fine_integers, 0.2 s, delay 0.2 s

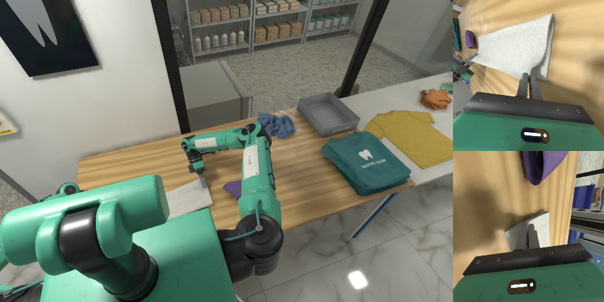R 546 -197 38, -66 -7 -75, -74 -8 67, 3. L 538 197 47, -18 -69 -70, 3 71 -70, 5. Base. Camera -105 -128 990, 64 -19 -74, -30 -95 -2
54642,-19683,3758,18790,-16886,-6465,328,53751,19700,4746,-1406,-27580,11275,510,0,0,0

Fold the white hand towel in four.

54863,-19631,3263,18725,-16824,-6542,358,54045,19806,3920,-1382,-27597,11252,680,1,8,2
